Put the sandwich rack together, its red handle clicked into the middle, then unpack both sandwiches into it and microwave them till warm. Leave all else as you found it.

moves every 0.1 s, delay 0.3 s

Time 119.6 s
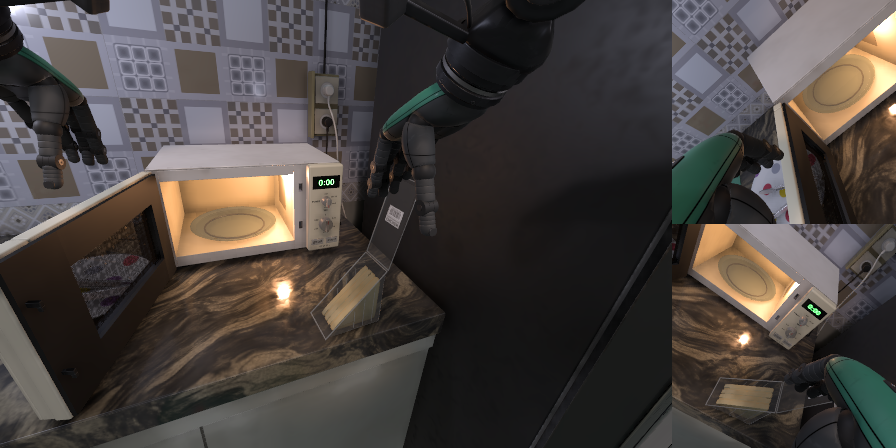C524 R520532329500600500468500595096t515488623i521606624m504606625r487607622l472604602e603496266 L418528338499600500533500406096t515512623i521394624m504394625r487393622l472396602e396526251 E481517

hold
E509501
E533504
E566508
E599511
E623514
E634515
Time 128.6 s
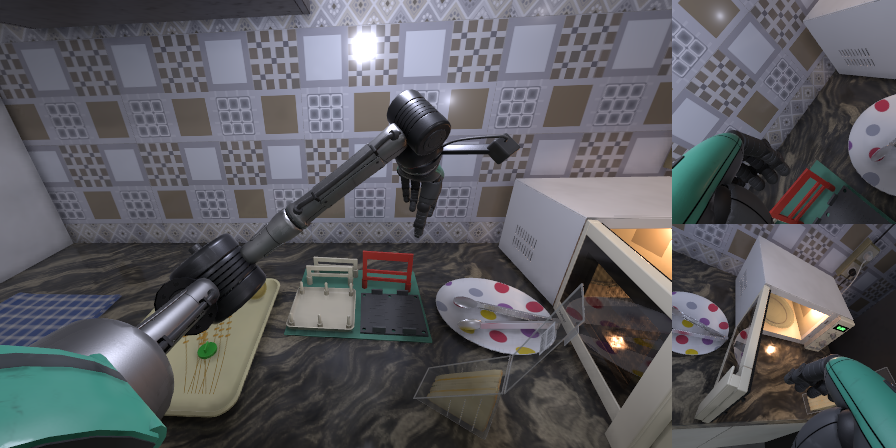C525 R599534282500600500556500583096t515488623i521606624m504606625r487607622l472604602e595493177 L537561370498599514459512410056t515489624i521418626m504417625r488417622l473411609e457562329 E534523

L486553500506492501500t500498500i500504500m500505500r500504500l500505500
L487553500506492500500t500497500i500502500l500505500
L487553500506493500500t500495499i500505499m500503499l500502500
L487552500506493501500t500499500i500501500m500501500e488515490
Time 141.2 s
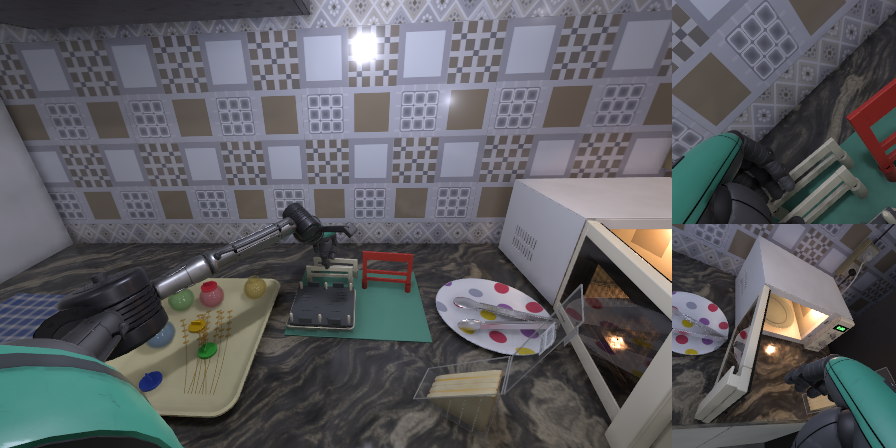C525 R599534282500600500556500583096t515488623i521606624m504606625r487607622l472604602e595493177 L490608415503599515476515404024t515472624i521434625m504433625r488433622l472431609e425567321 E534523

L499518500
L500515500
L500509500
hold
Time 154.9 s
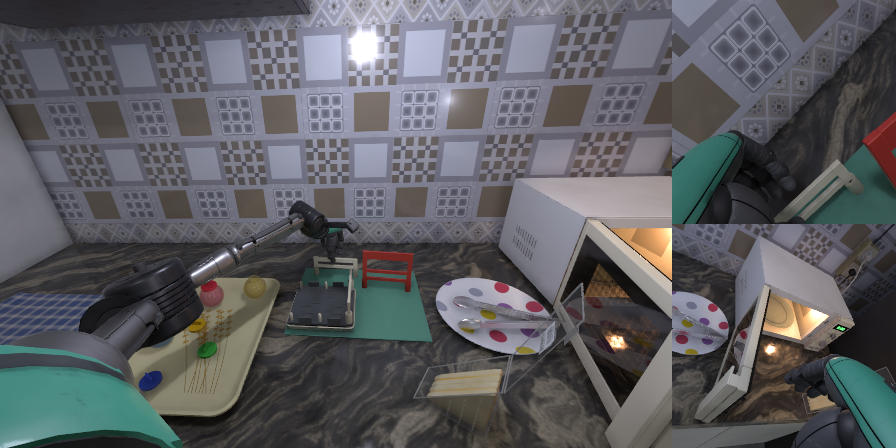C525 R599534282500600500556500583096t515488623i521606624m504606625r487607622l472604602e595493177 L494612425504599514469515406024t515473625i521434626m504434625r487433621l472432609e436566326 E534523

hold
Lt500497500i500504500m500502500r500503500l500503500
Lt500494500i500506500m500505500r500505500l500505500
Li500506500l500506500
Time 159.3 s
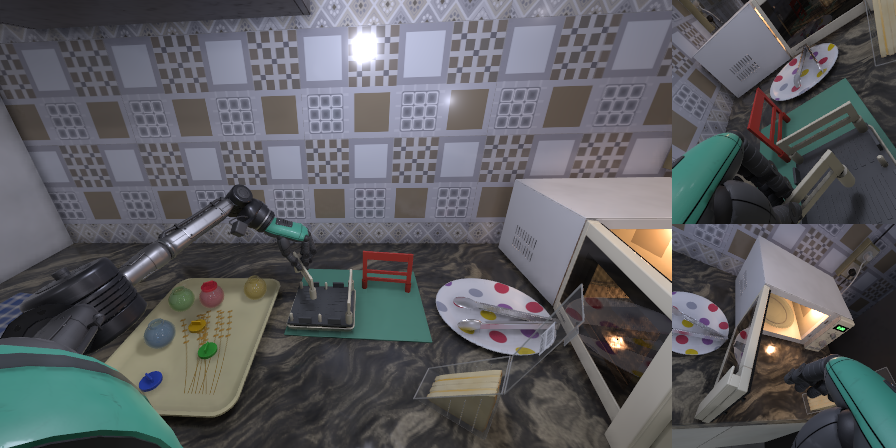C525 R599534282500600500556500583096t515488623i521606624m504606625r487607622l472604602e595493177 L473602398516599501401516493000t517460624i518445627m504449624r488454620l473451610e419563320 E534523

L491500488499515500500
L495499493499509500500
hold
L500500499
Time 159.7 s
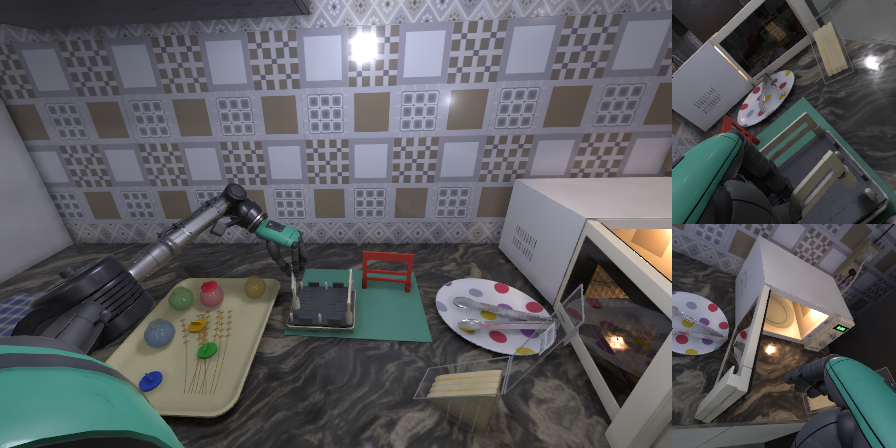C525 R599534282500600500556500583096t515488623i521606624m504606625r487607622l472604602e595493177 L468602392516599497403516519000t517460624i519445627m504449624r488453621l473451610e421563321 E534523

hold
Lt500474488m500505497
L500500500500501501500
L503502501500505502500
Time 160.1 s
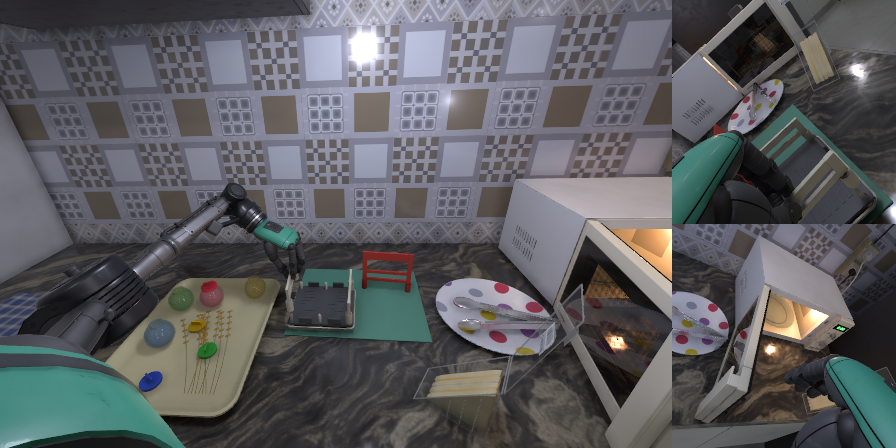C525 R599534282500600500556500583096t515488623i521606624m504606625r487607622l472604602e595493177 L468602390515599496404516524000t517460624i520445627m504448624r488452621l473451610e422562321 E534523

L506505502501509503500
L506507502501508503500
L504508501500505502500
L501508500
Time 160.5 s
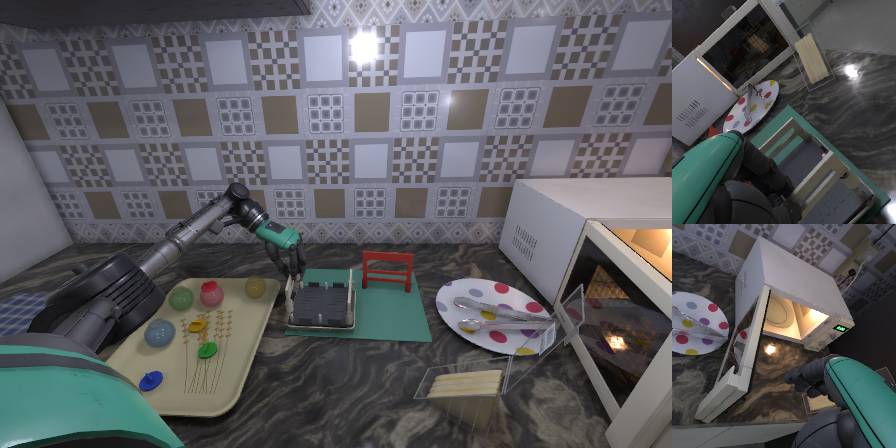C525 R599534282500600500556500583096t515488623i521606624m504606625r487607622l472604602e595493177 L468603391513599495405514529000t517460624i520445627m504448623r488452621l473451610e424562323 E534523

L499507500t499475488
L499508500501500500500
L500508500
L500509500
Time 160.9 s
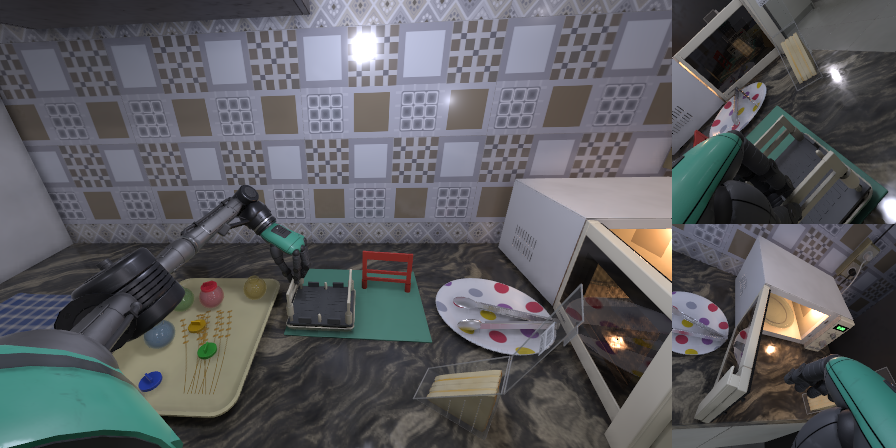C525 R599534282500600500556500583096t515488623i521606624m504606625r487607622l472604602e595493177 L469606391511599495407512535000t517460624i520445627m504448623r488452621l473451610e430562325 E534523

L500509500
L500506500
hold
hold
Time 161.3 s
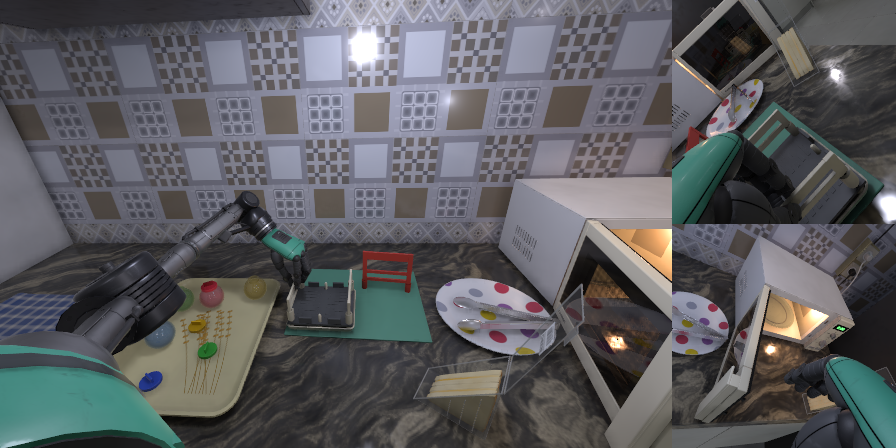C525 R599534282500600500556500583096t515488623i521606624m504606625r487607622l472604602e595493177 L469610391511599495407512535000t516461624i520446626m504449623r488452621l473451610e430564325 E534523

hold
Lt498481492i500517493m501504498r500501500
Lt499493498i500506498m500501499
Lt500501500i500499500m500499500r500499500
Lt500501500i499499500m500499500l500498500
Lt500502500i499498500m500498500r500498500l500497500
Lt500502500i499498500m500497500r500497500l500496500
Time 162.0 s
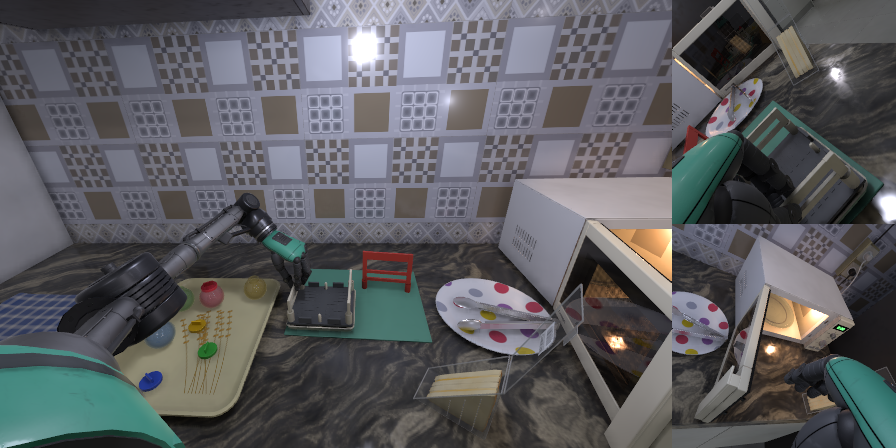C525 R599534282500600500556500583096t515488623i521606624m504606625r487607622l472604602e595493177 L470611391511599496407512535000t516461624i520445627m504448623r488452621l473451610e430564325 E534523

Lt500505499i500491500m500494500r500492500l500494500
Lt499510500i501489499m500488501r500484501l500487500
Lt499508500i501492499m500490502r500487500l500488500
Li501497499r500491500
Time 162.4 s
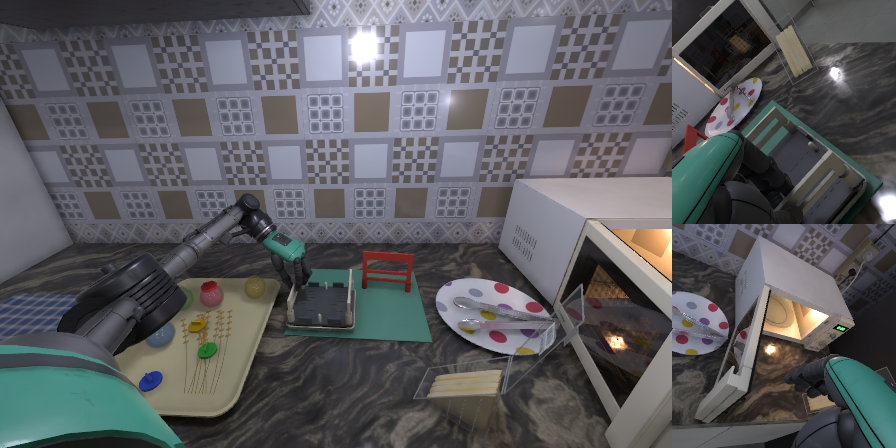C525 R599534282500600500556500583096t515488623i521606624m504606625r487607622l472604602e595493177 L469611391511599496407512535005t516464624i519442627m504446623r488450621l473448609e430564325 E534523

Ll500494500
Li501501500r500498500
hold
hold
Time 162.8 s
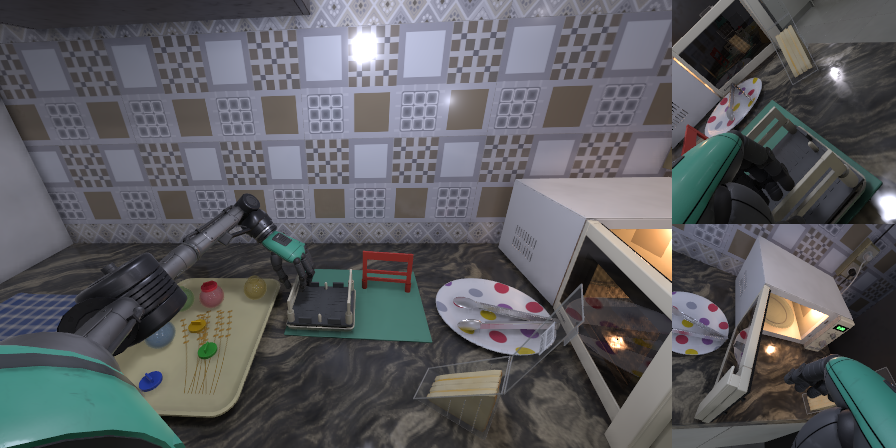C525 R599534282500600500556500583096t515488623i521606624m504606625r487607622l472604602e595493177 L469611391511599496407512535024t516472624i520433626m504434625r488435621l473435610e430564325 E534523

L500488500
L500476500
L499467500500496500500e487488498
L500465500500491500500
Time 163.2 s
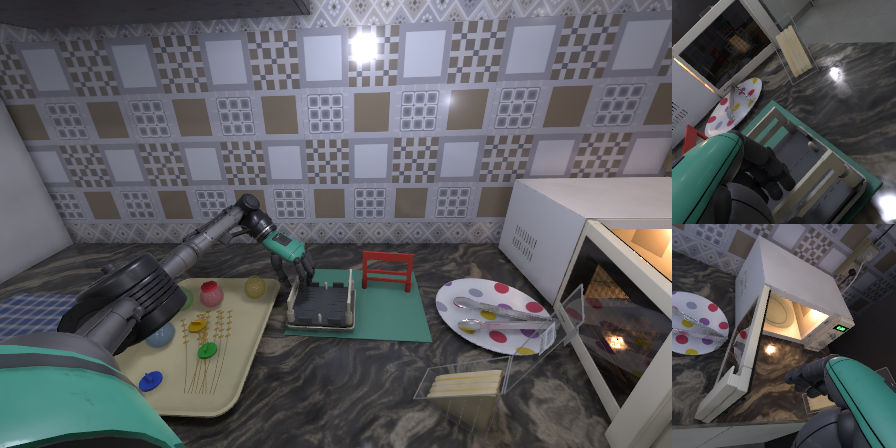C525 R599534282500600500556500583096t515488623i521606624m504606625r487607622l472604602e595493177 L469611391511599496407512535024t515473624i521434626m504434625r488433622l473431610e430564325 E534523

L504471500500486499500
L510479502500483499500
L518489504499482499500
L524496506500481499500
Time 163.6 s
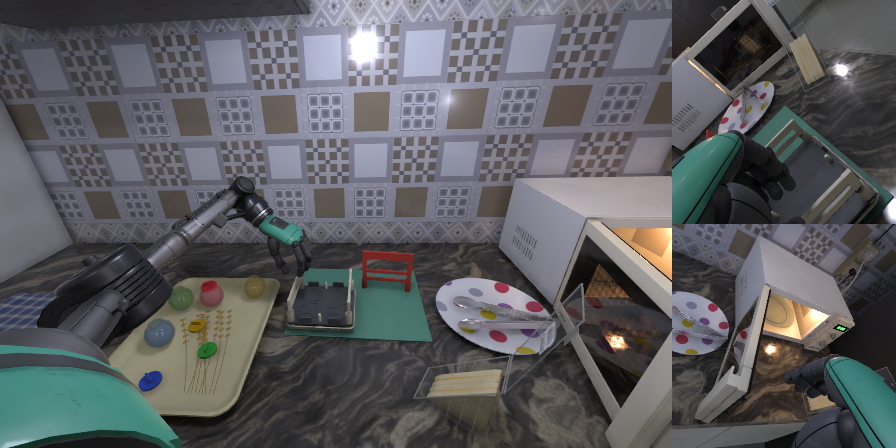C525 R599534282500600500556500583096t515488623i521606624m504606625r487607622l472604602e595493177 L469599391511599497405511529024t515473624i521434626m504434625r488433622l473431610e425560324 E534523

L527500507500481499500
L528500507500481499500
L528500507501481499500
L528500507501481500500
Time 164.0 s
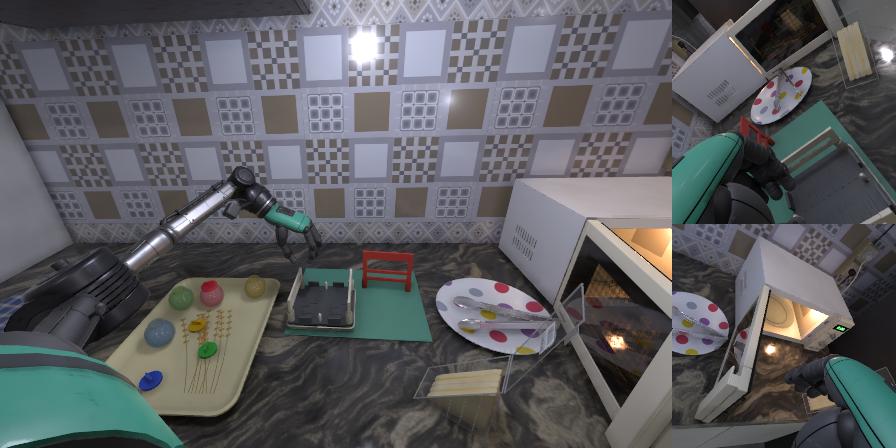C525 R599534282500600500556500583096t515488623i521606624m504606625r487607622l472604602e595493177 L476593393512599499401512503024t515473624i521434626m504434625r488433622l473431610e420560321 E534523

L528501507501482500500
L528500507501482499500
L528501507501481499500
L528500507501481500500
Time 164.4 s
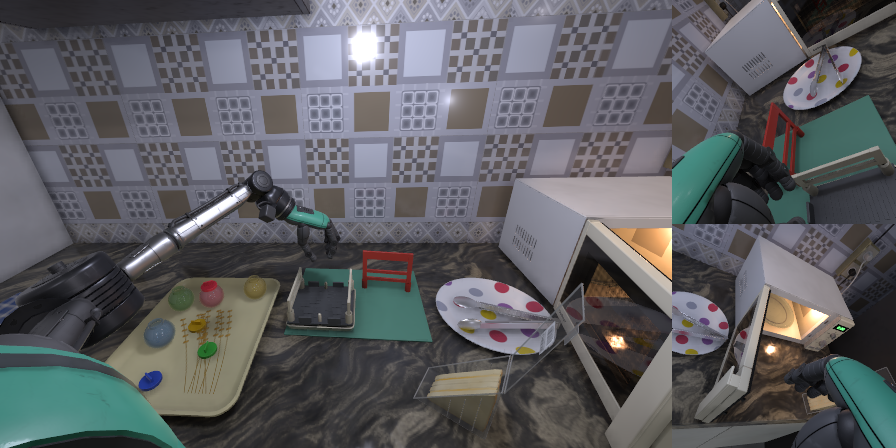C525 R599534282500600500556500583096t515488623i521606624m504606625r487607622l472604602e595493177 L488593397512599503404512475024t515473624i521434626m504434625r488433622l473431610e419561320 E534523

L528500507500481500500
L529499507500481499500
L529500507501481499500
L528501506501481500500e520499508
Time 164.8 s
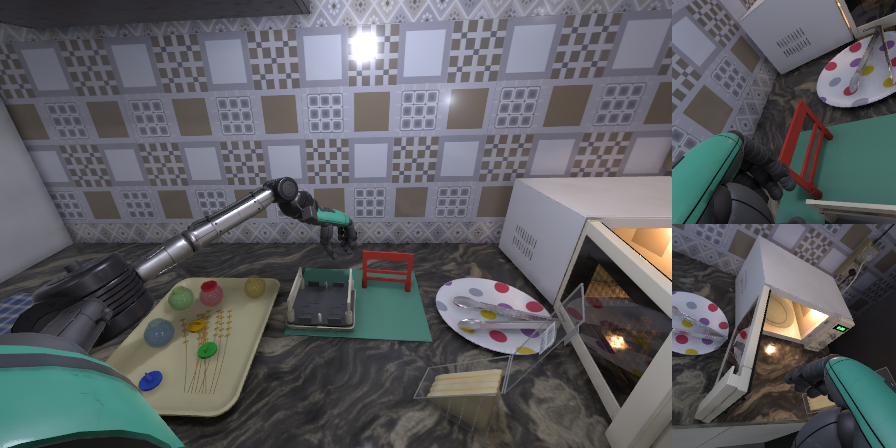C525 R599534282500600500556500583096t515488623i521606624m504606625r487607622l472604602e595493177 L500593400511599507414513450024t515473624i521434626m504434625r488433622l473431610e422562322 E534523

L528500507501481500500
L528499507501481500500
L528501507501481501500
L528500507501482501500
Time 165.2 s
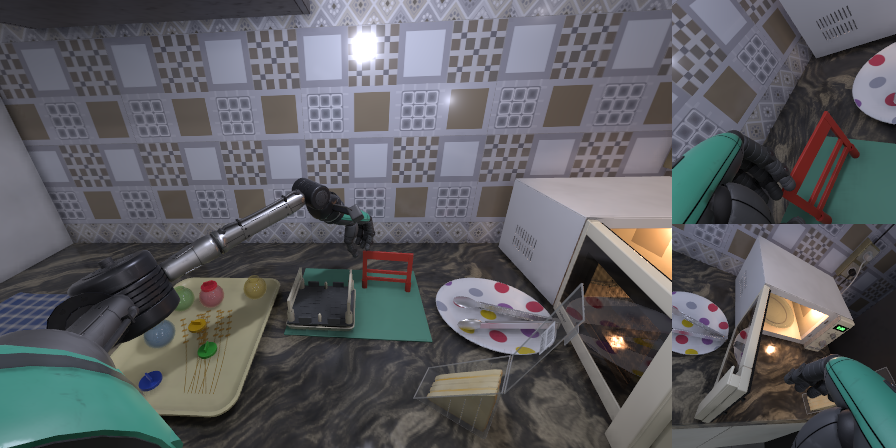C525 R599534282500600500556500583096t515488623i521606624m504606625r487607622l472604602e595493177 L512593403510599510432514428024t515473624i521434626m504434625r488433622l473431610e430562325 E534523

L526501506500483500500
L521501506500485500500
L512500504501491500500
hold
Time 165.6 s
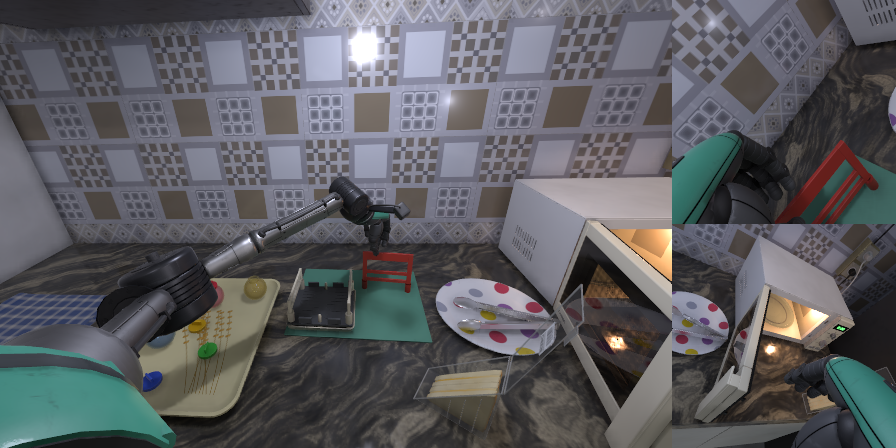C525 R599534282500600500556500583096t515488623i521606624m504606625r487607622l472604602e595493177 L524593407507599513454515412024t515473624i521434626m504434625r488433622l473431610e443563328 E534523

hold
hold
hold
hold
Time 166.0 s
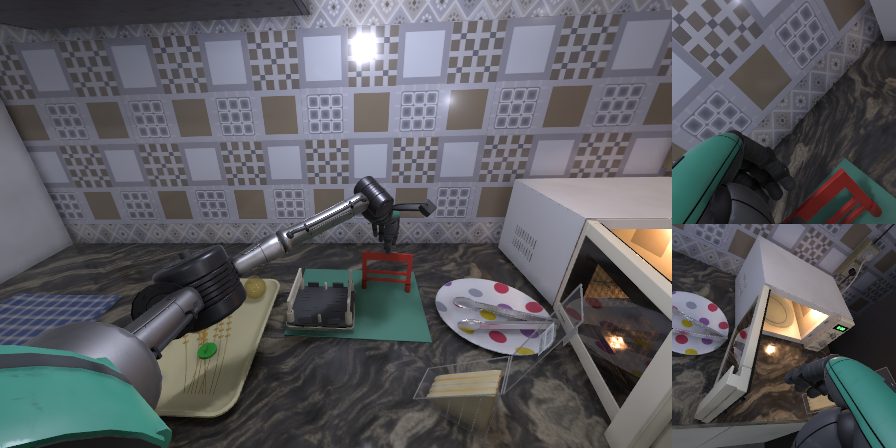C525 R599534282500600500556500583096t515488623i521606624m504606625r487607622l472604602e595493177 L530594409505599515467516407024t515473624i521434626m504434625r488433622l473431610e451563329 E534523

L499505499
L497511499
L497516500
L499517501
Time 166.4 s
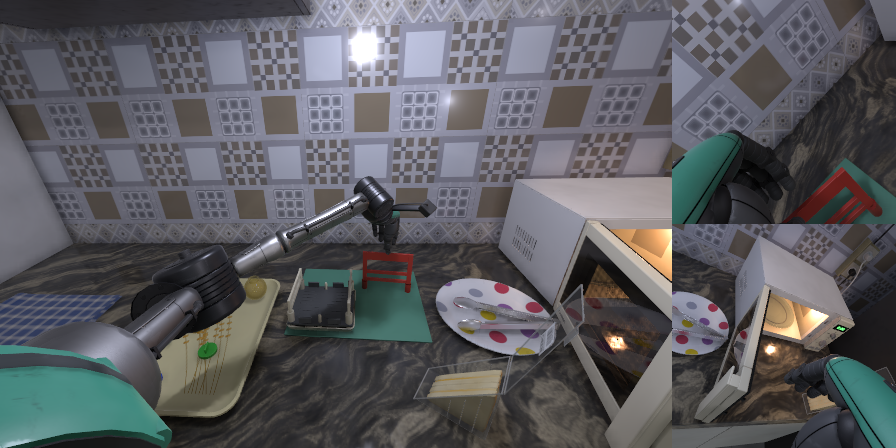C525 R599534282500600500556500583096t515488623i521606624m504606625r487607622l472604602e595493177 L530594408505599515467516407024t515473624i521434626m504434625r488433622l473431610e451563329 E534523

L500515500
L500511499
L500505499
L500501500
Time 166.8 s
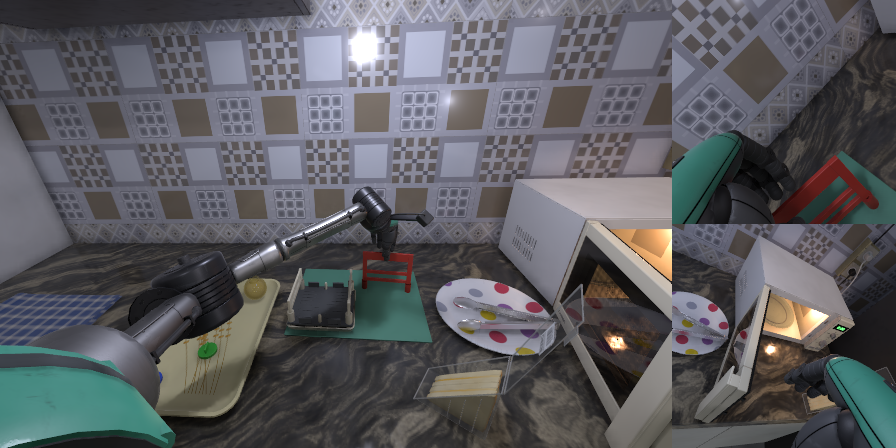C525 R599534282500600500556500583096t515488623i521606624m504606625r487607622l472604602e595493177 L529600409505599515467516407024t515473624i521434626m504434625r488433622l473431610e450566328 E534523

hold
Lt500495500i500506500m500505500r500505500l500505500
hold
Li500507500m500505500r500505500l500505500
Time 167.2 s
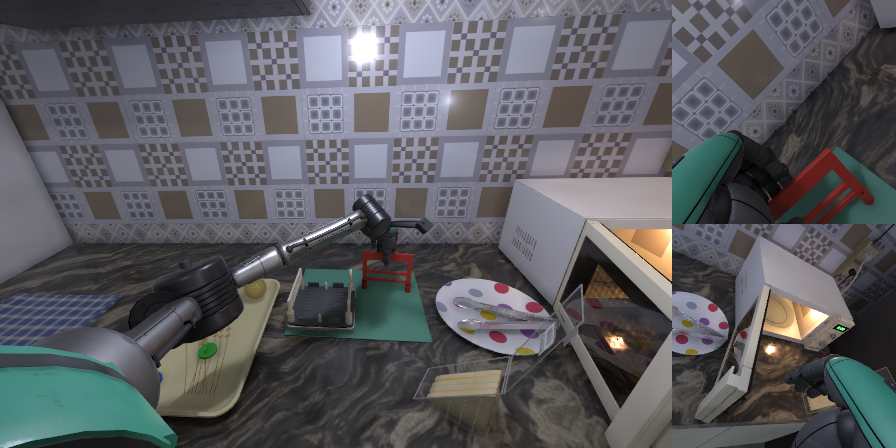C525 R599534282500600500556500583096t515488623i521606624m504606625r487607622l472604602e595493177 L529603408505599515467516407024t515473624i521434626m504434625r488433622l473431610e450567328 E534523

Lt499496500i500507499m500505500r500505500l500506500
Li500507499m500505500r500505500l500506500
Lt500496500i500506500m500505500r500505500l500506500
Lt500496500i500504500m500505500r500505500l500506500
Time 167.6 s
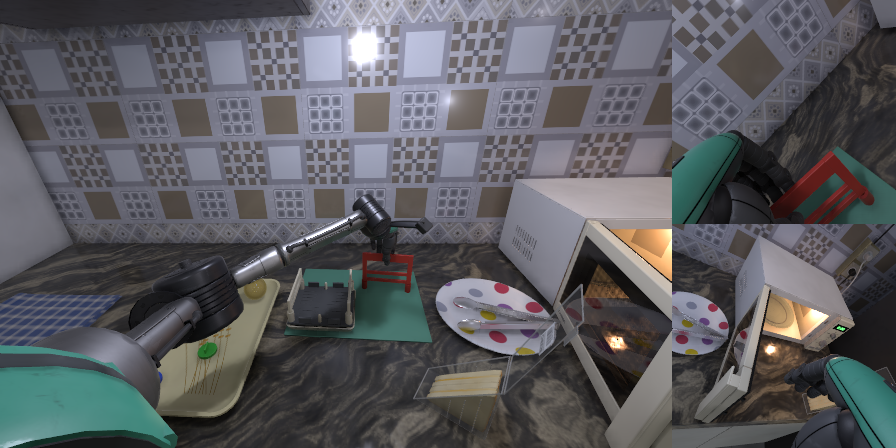C525 R599534282500600500556500583096t515488623i521606624m504606625r487607622l472604602e595493177 L529603408505599515467516407013t516468624i521441626m504440625r488439622l473437610e450567328 E534523

Lt500498500i500502500m500505500r500505500l500505500
Lt501494498i499504498m501501499r500507500l500506499
Lt502480492i499512495m501503497
Lt504469485i498518492m501506496
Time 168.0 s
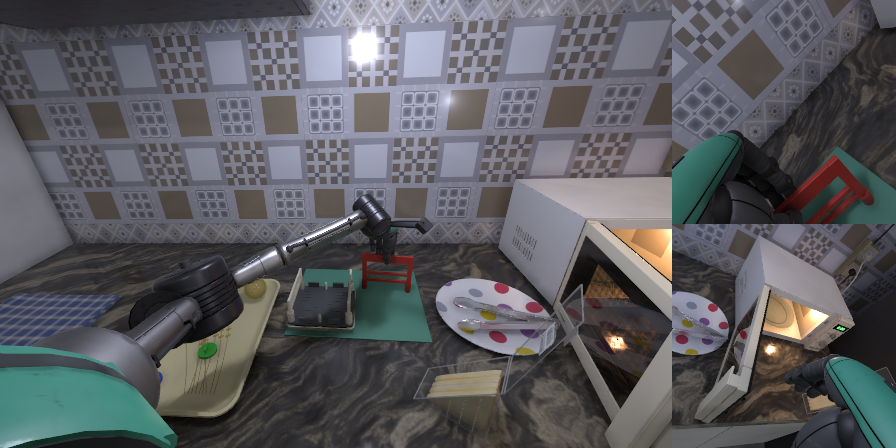C525 R599534282500600500556500583096t515488623i521606624m504606625r487607622l472604602e595493177 L529603408505599515467516407004t515465625i521446626m504446626r488445622l472445610e450567328 E534523

Lt504467483i498519490m500507496r501506497
Li496520490m500508496r501507497l500501500
Ll501501500
hold
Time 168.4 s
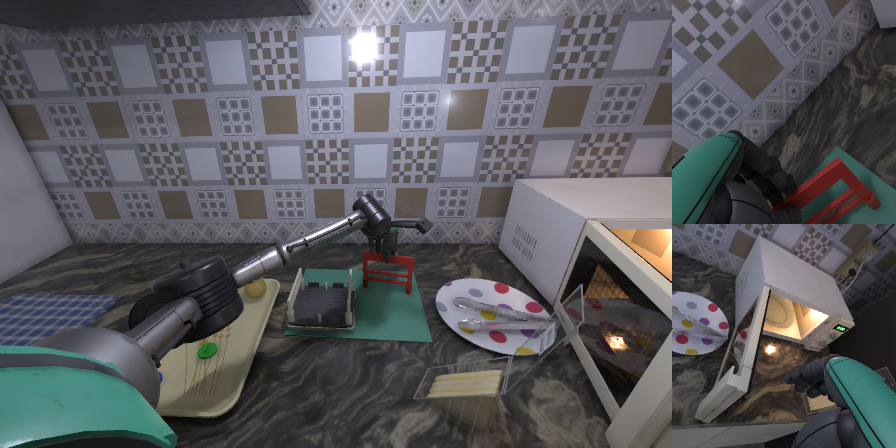C525 R599534282500600500556500583096t515488623i521606624m504606625r487607622l472604602e595493177 L529603408505599515467516407000t516462623i525448625m505448624r487449623l472449609e450567328 E534523

Li497521490
hold
hold
Li498523489m501506497
